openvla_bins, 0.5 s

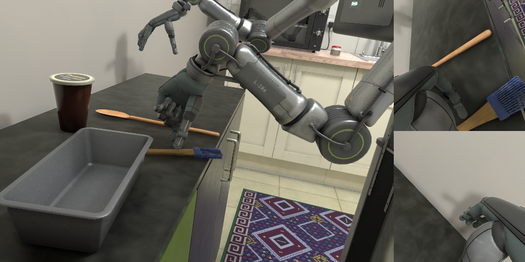R -155 -331 1328, -11 93 35, -99 -10 -6, 114, tips 18 -13 147, 25 124 148, 5 125 149, -15 125 145, -33 123 122. L -62 17 765, -40 92 -4, 32 9 -94, 28, tips 24 -2 148, 24 -49 138, 6 -48 76, -12 -45 70, -25 -45 65. Camera 317, 11 -93 -35

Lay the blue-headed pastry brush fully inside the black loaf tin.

128 128 128 128 128 128 255 128 128 128 128 128 128 128 128 128 128 128 128 128 128 128 125 135 133 128 130 129 66 128 128 128 128 128 128 128 128 128 128 128 128 128 128 128
